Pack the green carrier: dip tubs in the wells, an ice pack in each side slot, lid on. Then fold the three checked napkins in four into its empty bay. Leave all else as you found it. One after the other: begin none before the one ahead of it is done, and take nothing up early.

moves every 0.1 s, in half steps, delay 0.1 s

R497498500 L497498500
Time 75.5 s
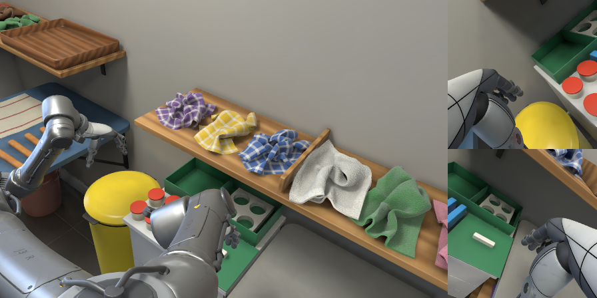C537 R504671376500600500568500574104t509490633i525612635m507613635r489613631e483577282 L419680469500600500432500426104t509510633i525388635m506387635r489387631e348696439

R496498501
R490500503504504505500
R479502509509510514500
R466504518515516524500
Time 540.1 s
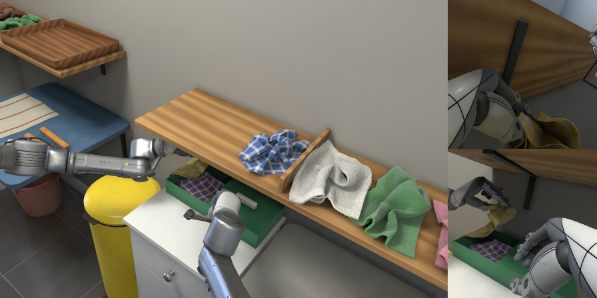C537 R506686424473585545542469585025t515530634i526571635m507571635r489544571e519631294 L502673475595530505470593523000t517459635i525445636m509448636r489454560e372662442

L507500489503500503500t503475490
L504500492t503475490
L502498496501500502500t503475490
L500498497t503475490
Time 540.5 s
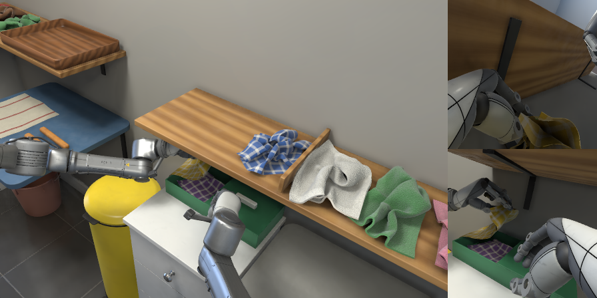C537 R506686424473585545542469585025t515530634i526571635m507571635r489544571e519631294 L503673474595532505468592524000t517459635i525445636m509448636r489454560e372662442

Lt503475490
Lt503475490
Lt503475490
Lt503475490
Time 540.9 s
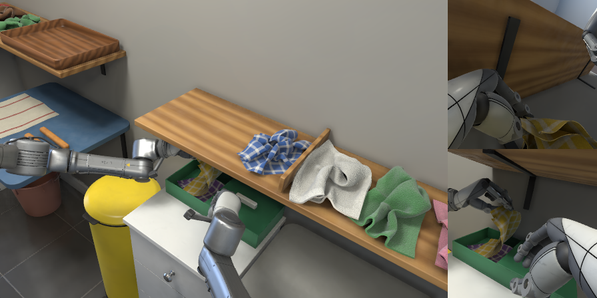C537 R506686424473585545542469585025t515530634i526571635m507571635r489544571e519631294 L504673474595532505468591524000t517459635i525445636m509448636r489454560e373662442

Lt503475490
Lt503475490
Lt503475490
Lt503475490
Lt503475490
L497498497501500502500t503475490
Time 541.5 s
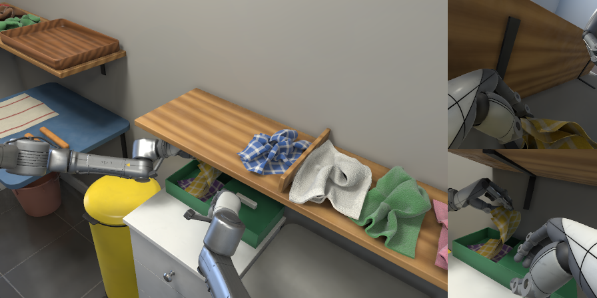C537 R506686424473585545542469585025t515530634i526571635m507571635r489544571e519631294 L504673474595532505468591524000t517459635i525445636m509448636r489454560e373662442

L499502498504502505500t503475490
L500506497506502508500t503475490
L503510497509502511500t503475490
L503514497511500514500t503475490
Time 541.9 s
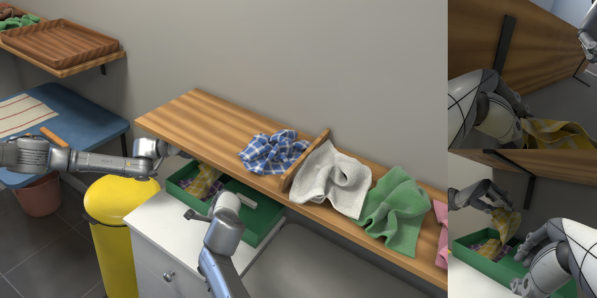C537 R506686424473585545542469585025t515530634i526571635m507571635r489544571e519631294 L505676474592538506462588530000t517459635i525445636m509447636r489454560e373660443

L503514497513500515500t503475490
L505514496514502517500t503475490
L506514498514502517500t503475490
L505516496513502515500t503475490
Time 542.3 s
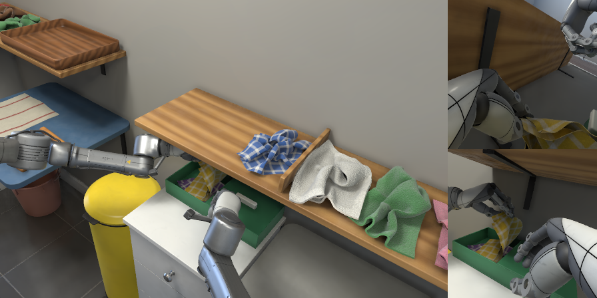C537 R506686424473585545542469585025t515530634i526571635m507571635r489544571e519631294 L506679473588547509454580537000t517459635i525445636m509447637r489454560e373656445

L503518495511502517500t503475490
L503518497512500518500t503475490
L502518499514500517500t503475490
L500518497513502515500t503475490
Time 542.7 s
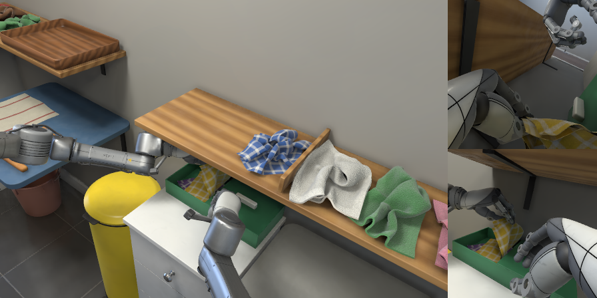C537 R506686424473585545542469585025t515530634i526571635m507571635r489544571e519631294 L507684473582556513445570545000t517459635i525445636m509447637r489454560e375653447

L502518496513502515500t503475490
L502514496511502514500t503475490
L500510497509502511500t503475490
L497508497505500506500t503475490
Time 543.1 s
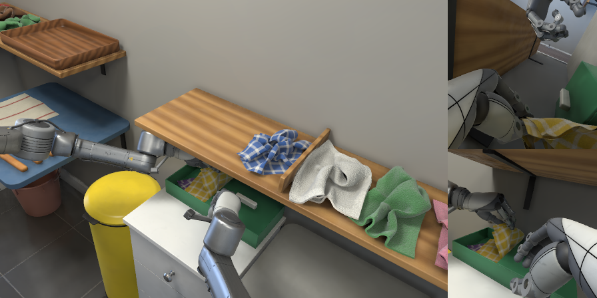C537 R506686424473585545542469585025t515530634i526571635m507571635r489544571e519631294 L508688473576563518439560551000t517459635i525445636m509447637r489454560e376649449

L497502497503500503500t503475490
Lt503475490
Lt503475490
Lt503475490
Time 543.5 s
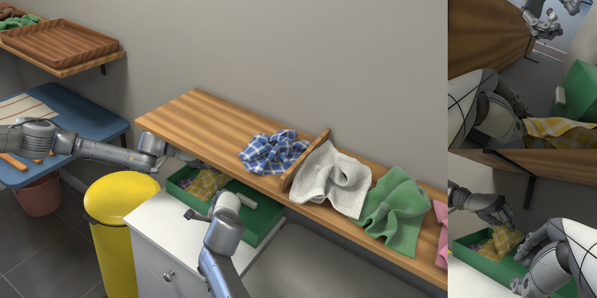C537 R506686424473585545542469585025t515530634i526571635m507571635r489544571e519631294 L508689473575563518438559552000t517459635i525445636m509447637r489454560e376649449

Lt503475490
L497498500501500502500t503475490
L497502500t503475490
L496504498503500503500t503475490
L494510499504502505500t503475490
L493514501506502508500t503475490
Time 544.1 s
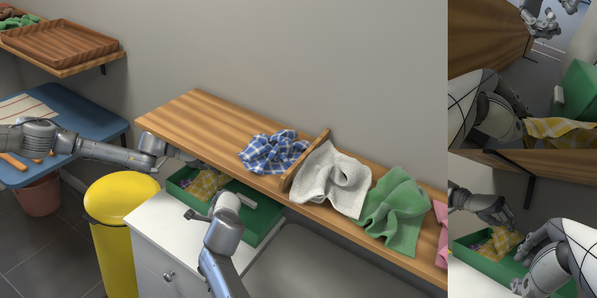C537 R506686424473585545542469585025t515530634i526571635m507571635r489544571e519631294 L507690473574564519437557553000t517459635i525445636m509447637r489454560e377648449

L491520502508502509500t503475490
L488520502509502511500t503475490
L487520503510502512500t503475490
L487518506510502512500t503475490
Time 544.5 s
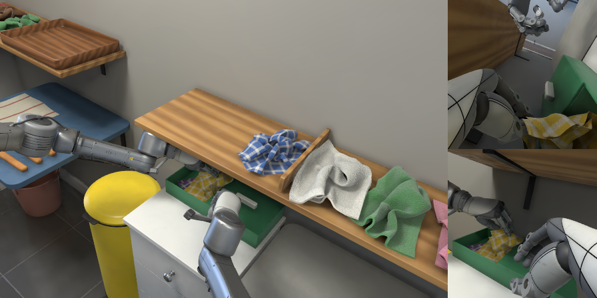C537 R506686424473585545542469585025t515530634i526571635m507571635r489544571e519631294 L506695474570568521434550557000t517459635i525445636m509447637r489454560e377646450

L485518507510502512500t503475490
L482518507510502512500t503475490
L481516508510502512500t503475490
L482514510509502511500t503475490
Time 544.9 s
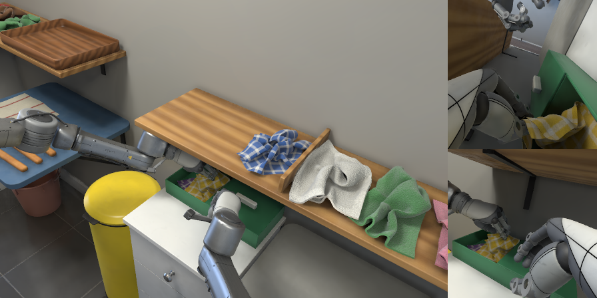C537 R506686424473585545542469585025t515530634i526571635m507571635r489544571e519631294 L503699476564572526431539561000t517459635i525445636m509447637r489454560e377643452

L482512510509502511500t503475490
L479512509509502511500t503475490
L478512511509502511500t503475490
L479512512508502509500t503475490
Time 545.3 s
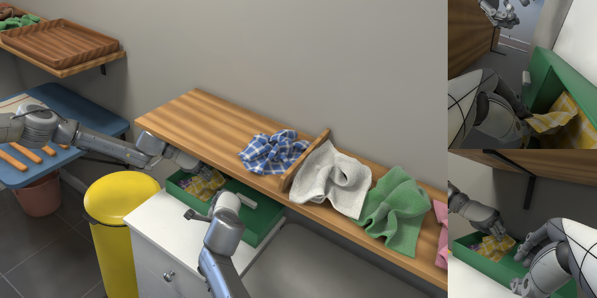C537 R506686424473585545542469585025t515530634i526571635m507571635r489544571e519631294 L499703479559575530429529564000t517459635i525445636m509447637r489454560e376640453

L480510511508502509500t503475490
L479510512508502509500t503475490
L480508511508502509500t503475490
L482508510508502509500t503475490
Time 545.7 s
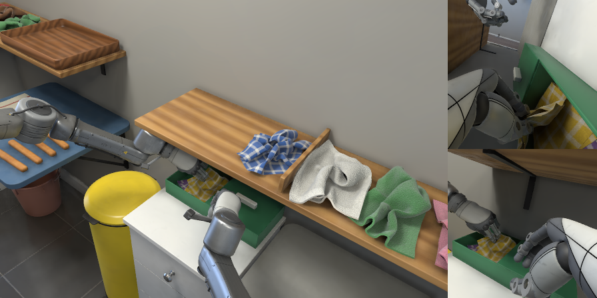C537 R506686424473585545542469585025t515530634i526571635m507571635r489544571e519631294 L495706482554577534429521567000t517459635i525445636m509447637r489454560e376638455

L485506507507502505500t503475490
L485504504505500503500t503475490
L488502502503500503500t503475490
L493500501t503475490
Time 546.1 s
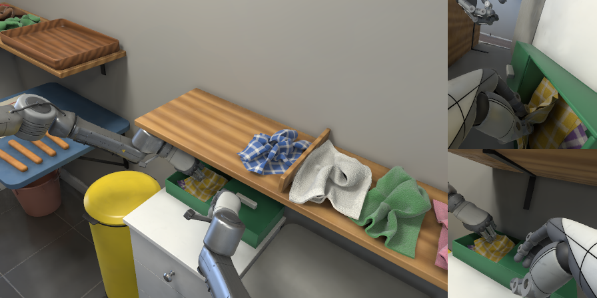C537 R506686424473585545542469585025t515530634i526571635m507571635r489544571e519631294 L492707483551578537428515568000t517459635i525445636m509447637r489454560e375636456

L497500500501500502500t503475490
Lt503475490
Lt503475490
Lt503475490
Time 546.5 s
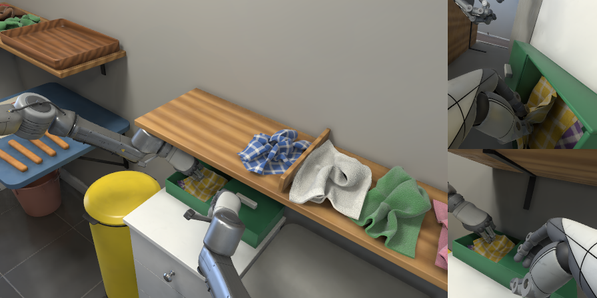C537 R506686424473585545542469585025t515530634i526571635m507571635r489544571e519631294 L492707484551578537428514568000t517459635i525445636m509447637r489454560e376636456

Lt503475490
Lt503475490
L494498499501500502500t503475490
L493500504503502503500t503475490
L489502506504502505500t503475490
L488504507505502506500t503475490
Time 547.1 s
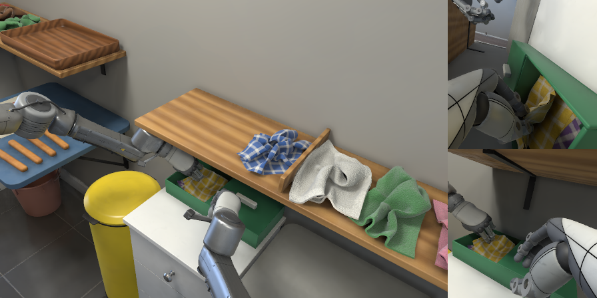C537 R506686424473585545542469585025t515530634i526571635m507571635r489544571e519631294 L491708484549578538429511569000t517459635i525445636m509447637r489454560e376635456

L486506509508502506500t503475490
L486504509508500506500t503475490
L487504506505500506500t503475490
L491500502t503475490
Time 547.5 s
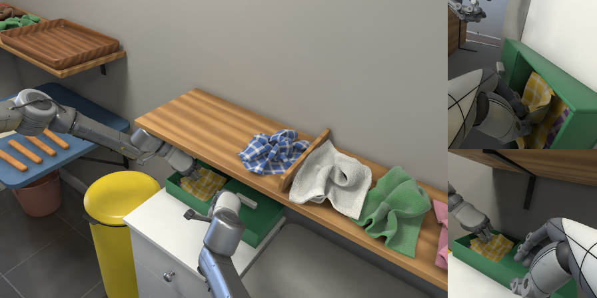C537 R506686424473585545542469585025t515530634i526571635m507571635r489544571e519631294 L489709487546578542429505570000t517459635i525445636m509447637r489454560e376633457

L496498501501500502500t503475490
L497498500501500502500t503475490
Lt503475490
Lt503475490
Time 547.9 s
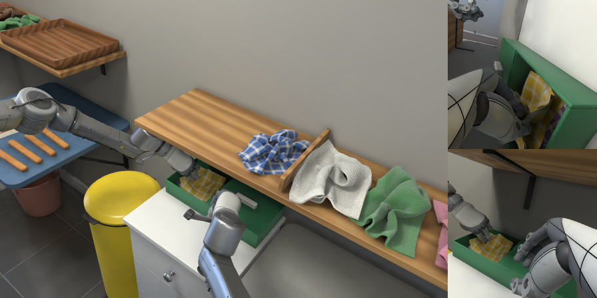C537 R506686424473585545542469585025t515530634i526571635m507571635r489544571e519631294 L489710487545579542429504570000t517459635i525445636m509447637r489454560e376632457

Lt503476491
L496496498t502484494i499507497m498505495r500501503
L494496499t500499498i501494500m499493498r500503507
Lt499508499i501487500m499486499r500501508
L494498499t498510500i500483500m499486499r500501506
L496498501i500490500m499491500r500501505
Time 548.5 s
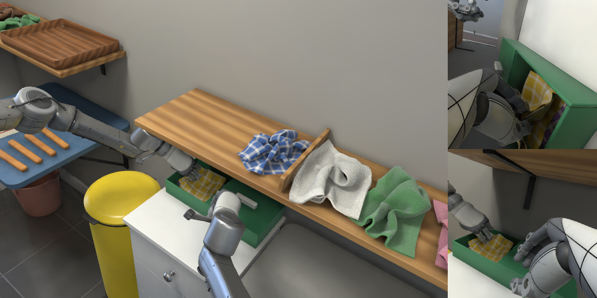C537 R506686424473585545542469585025t515530634i526571635m507571635r489544571e519631294 L488709487545579542429504570009t517462634i526437636m508436635r489456568e376632457

L494496502i500498499m499497500r500501503
L493494501501500502500
L491492502i500501500
L490488503503500503500
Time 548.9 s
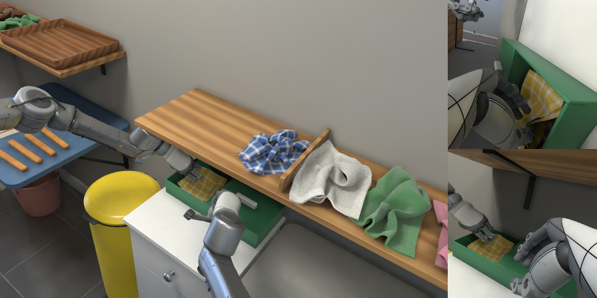C537 R506686424473585545542469585025t515530634i526571635m507571635r489544571e519631294 L487709488545579542429503570020t516468634i526431635m507431635r489457571e375631458

L484484505504500505500
L478476508
L475468507
L471466506494496499500
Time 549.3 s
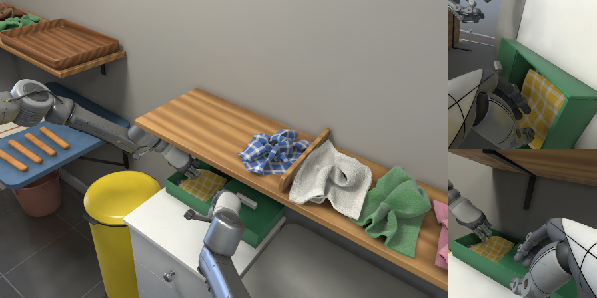C537 R506686424472585545542469585025t515530634i526571635m507571635r489544571e519631294 L484705489543579544429500570021t515468634i526431635m507431635r489457571e372625461

L467466504490492498500
L464466504489488499500
L464466504489488499500
L465466498489490499500
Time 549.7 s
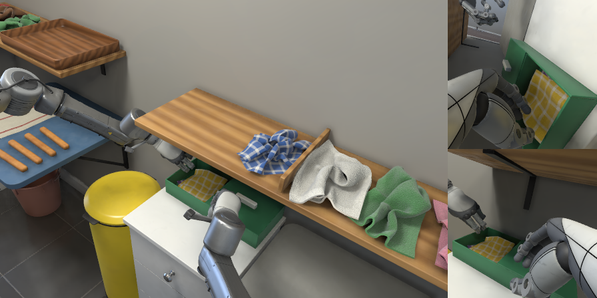C537 R506686424472585545542469585025t515530634i526571635m507571635r489544571e519631294 L478698490541581542424505565021t515468634i526431635m507431635r489457571e364619464

L464470494489488499500
L466474487489484499500
L468476483490480498500
L468478477489478496500
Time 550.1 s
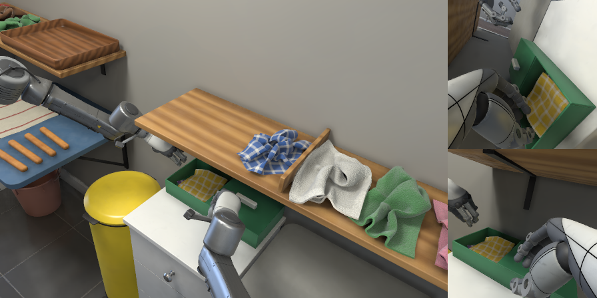C537 R506686424472585545542469585025t515530634i526571635m507571635r489544571e519631294 L470693489538584539418510556021t515468634i526431635m507431635r489457571e355614467

L467478475489478496500
L466478474490478498500
L466480474490478498500
L467480475490478498500
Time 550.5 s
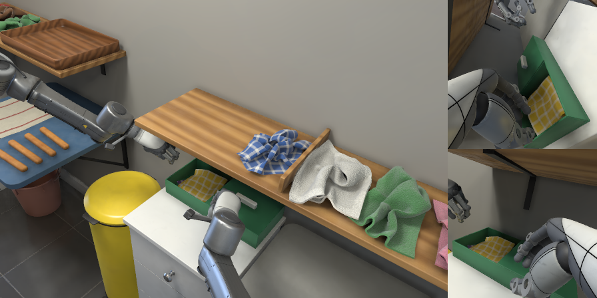C537 R506686424472585545542469585025t515530634i526571635m507571635r489544571e519631294 L463689484533586539410516541021t515468634i526431635m507431635r489457571e345611468

L467480475490480498500
L470480476492482496500
L474484480493484498500
L481488487496488498500
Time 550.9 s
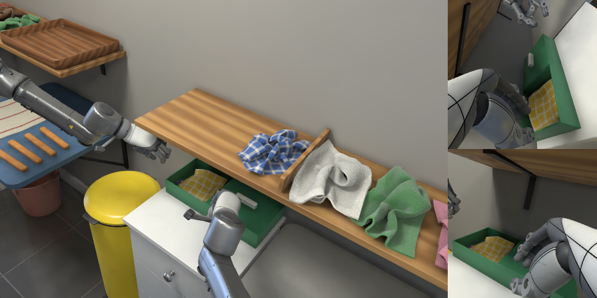C537 R506686424473585545542469585025t515530634i526571635m507571635r489544571e519631294 L457685479529588537406520526021t515468634i526431635m507431635r489457571e338609469

L490492490497494500500
hold
hold
hold
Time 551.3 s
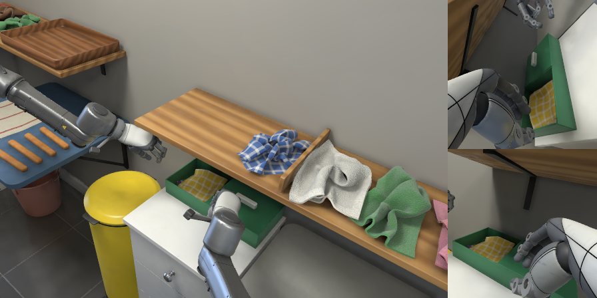C537 R506686424473585545542469585025t515530634i526571635m507571635r489544571e519631294 L455684478528589537405521522021t515468634i526431635m507431635r489457571e337608469

hold
R498496494t500498500i500503500m500503500 L496496495499498498500t500502500i500497500m500498500
R497496490t499494500i500506500m500506500 L494496492496498498500t499506500i500494500m500494500
R495494481502500499500t499491500i500509500m500509500 L489494486491496495500i500494500m500494500
R494492474t498490500i500510500m500510500 L484490477486496493500
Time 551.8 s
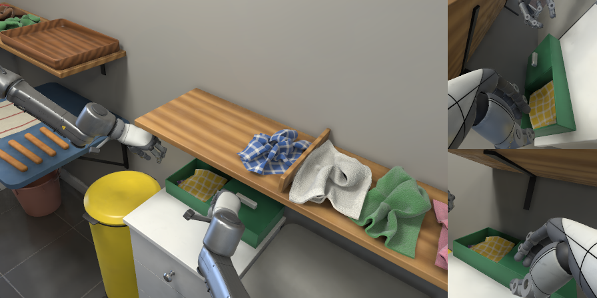C537 R506686423473585545542469585033t515526634i526575635m507575635r489544571e519631292 L454683477528589535405522520029t515472634i526427635m507427635r489457571e335609468

R492490462502502496500t498489500i500511500m500511500 L477488469481494490500
R490486456502502496500i500508500m500508500e500496462 L474486465477492488500
R489488452502502496500t499495500i500505500e498496460 L471486462476490486500
R489486455503500497500e497498461 L473486460476492486500
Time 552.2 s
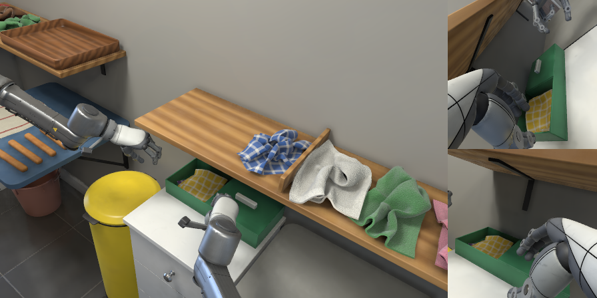C537 R504684415475585546543467584057t513514634i526587635m507588635r489544571e519631284 L450681470534591524406532511033t515474634i526425635m507424635r489457571e325615467

R490488454503500497500e496498460 L473486460476492486500
R493484454503500497500 L474486462476492486500
R496480457502502496500 L475482463476490486500
R500476459502502496500 L478480464474490487500
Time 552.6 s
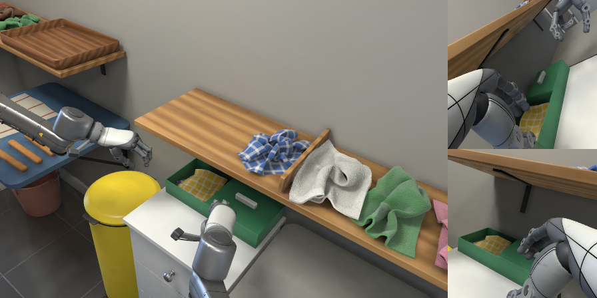C537 R503680404479585548542464583059t512513634i526588635m507588635r489544571e517629274 L444678460543590508410543497033t515474634i526425635m507424635r489457571e315622464

R504472461502502496500 L481478464476492486500
R508472462502502496500 L484474464476492486500
R510466468502502493500 L487464462481492487500
R513464471502502493500 L493452459487490490500
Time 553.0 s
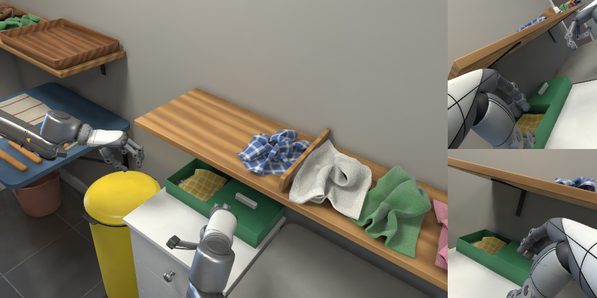C537 R505674397483585550542461582059t512513634i526588635m507588635r489544571e517625266 L441672452551586496415549483033t515474634i526425635m507424635r489457571e308628460

R515464475502502493500 L500440459494490492500
R518462475501502494500 L507432461498492494500
R519462476501502494500 L512430464499492496500
R521462478501502494500 L516428469499492496500
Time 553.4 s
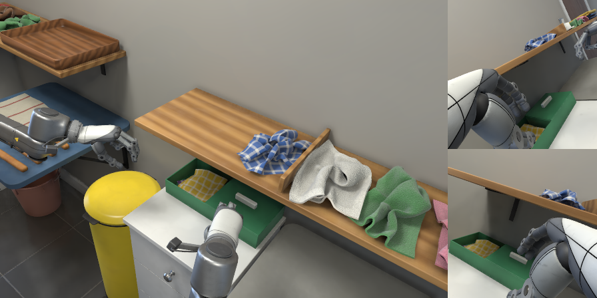C537 R508668392487585551542458581059t512513634i526588635m507588635r489544571e516618260 L442660445554584497418552477033t515474634i526425635m507424635r489457571e308626461

R519462479501502494500 L519428469499492496500e535468518
R518460478502502493500 L520428471499492496500e542470517
R518462478502502493500 L526430471500492497500e548476518
R518462478501502494500 L531434472500492497500e558482517
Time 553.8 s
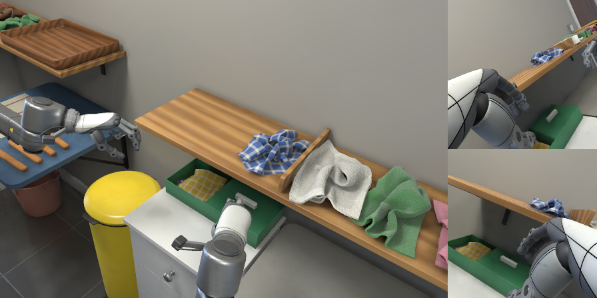C537 R513660388492585552541456580059t512513634i526588635m507588635r489544571e515610255 L446645439557582499421554471033t515474634i526425635m507424635r489457571e316620464

R519460479501502494500 L540438473503492497500e571484517
R519462479501504494500 L545442476507490496500e582482515
R520462481502504493500 L552444478509490498500
R519460482502502493500 L555448478509492498500
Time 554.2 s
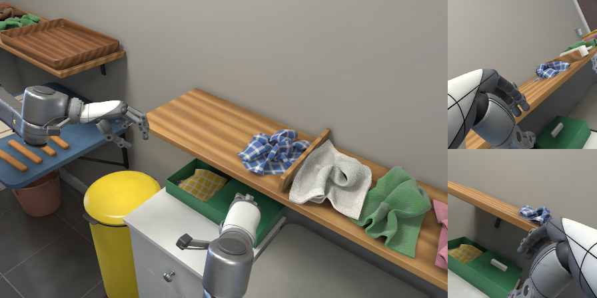C537 R517652384496585552541454579059t512513634i526588635m507588635r489544571e513603251 L455632434558581506424557468033t515474634i526425635m507424635r489457571e333616468

R519460485502502493500 L558452479509492498500
R518458488502504493500 L559454480509492498500
R521458491501504492500 L564458484509490498500
R521460494500506490500 L565462485509490498500e590480491
